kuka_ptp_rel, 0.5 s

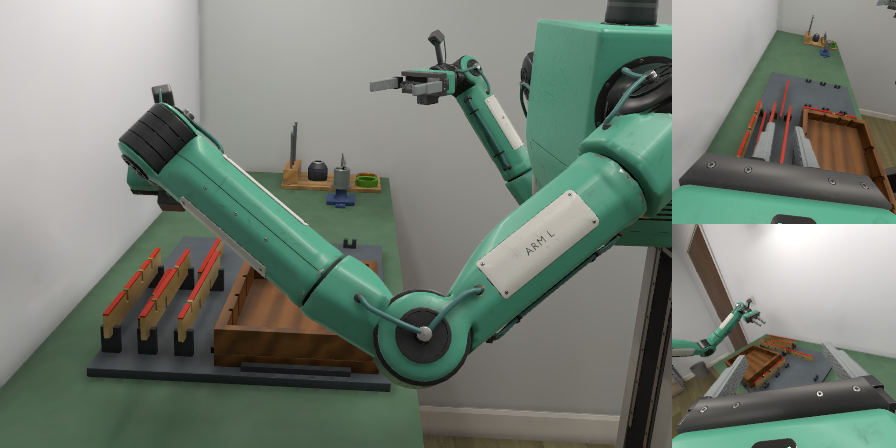R joints -16 30 65 134 -64 78 -30, 351 -429 323, 74 66 -7, 66 -75 -5, 110. L joints 50 21 -24 83 -93 88 -51, 682 90 221, 3 -84 -54, -100 -2 -2, 27. Torso joints 657. Base. Camera 476 1137 510, -1 -96 -29, -100 0 4

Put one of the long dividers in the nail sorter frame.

R: PTP_REL {A1 -0.06, A2 -0.16, A3 0.06, A4 0.03, A5 0.04, A6 0.08, A7 -0.13}
L: PTP_REL {A1 9.98, A2 -6.84, A3 -11.15, A4 -22.24, A5 -9.36, A6 0.78, A7 -10.11}
SET_torso({t1 0.9})
